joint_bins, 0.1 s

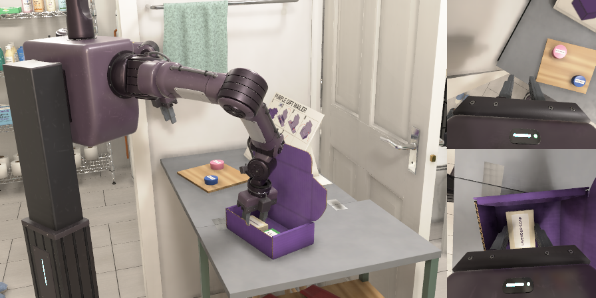R joints 79 93 -121 112 -43 -3 32, 297 -386 21, 7 21 -97, 95 -33 0, 52. L joints 100 43 -105 100 -70 -10 135, 557 192 207, 32 1 -95, -17 -98 -7, 32. Torso joints 807. Base. Camera -806 -1172 716, 74 60 -32, 62 -79 -4

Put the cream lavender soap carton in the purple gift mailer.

128 128 128 128 128 128 128 155 128 128 128 128 128 128 128 73 128 128 128 128
